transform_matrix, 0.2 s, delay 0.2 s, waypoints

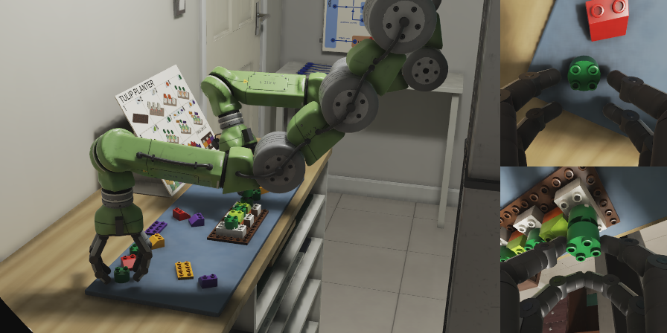R 420 -74 94, -38 21 -90, -49 -87 0, 24, tips 19 -20 146, 18 21 147, -18 5 141, -18 -5 141. L 572 322 40, 0 0 -100, -89 -46 0, 42, tips 18 29 146, 18 -29 147, -18 -29 146, -18 28 146. Base. Camera -14 1462 724, 26 -90 -34, -96 -28 1
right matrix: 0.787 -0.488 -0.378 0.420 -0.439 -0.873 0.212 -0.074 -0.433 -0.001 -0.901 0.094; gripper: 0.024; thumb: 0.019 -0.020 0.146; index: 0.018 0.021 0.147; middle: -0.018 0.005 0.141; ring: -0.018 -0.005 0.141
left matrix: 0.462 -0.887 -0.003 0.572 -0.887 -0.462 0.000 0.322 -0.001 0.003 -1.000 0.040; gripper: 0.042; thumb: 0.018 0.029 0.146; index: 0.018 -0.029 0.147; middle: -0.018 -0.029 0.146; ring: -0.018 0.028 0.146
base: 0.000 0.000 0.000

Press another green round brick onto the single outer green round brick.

right matrix: 0.786 -0.491 -0.375 0.420 -0.444 -0.871 0.211 -0.072 -0.430 0.001 -0.903 0.088; gripper: 0.010; thumb: 0.019 0.011 0.131; index: 0.018 -0.023 0.121; middle: -0.018 -0.019 0.124; ring: -0.018 0.021 0.125
left matrix: 0.461 -0.887 -0.005 0.572 -0.887 -0.461 -0.004 0.322 0.001 0.006 -1.000 0.032; gripper: 0.013; thumb: 0.018 0.016 0.146; index: 0.018 -0.015 0.147; middle: -0.018 -0.015 0.147; ring: -0.018 0.015 0.146
base: 0.000 -0.001 0.000
